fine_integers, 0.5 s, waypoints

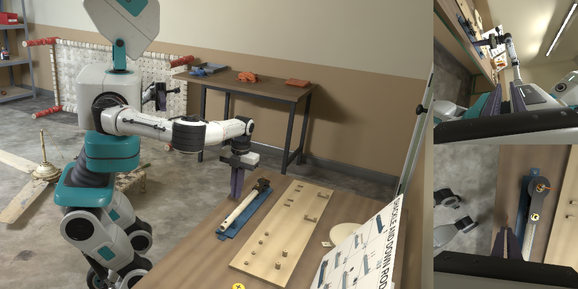R 475 -238 32, 0 0 -100, 77 -64 0, 7. L 232 149 240, 5 -100 0, -1 0 100, 24. Base. Camera 168 -1369 701, 18 91 -38, 98 -17 6
47484,-23779,3239,-28398,-13355,13,747,23204,14881,23950,15737,365,484,2360,0,0,0

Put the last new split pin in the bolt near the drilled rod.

48331,-21218,6542,-31246,-2953,-28,0,23195,14899,23953,15739,366,483,2360,23,-1,0
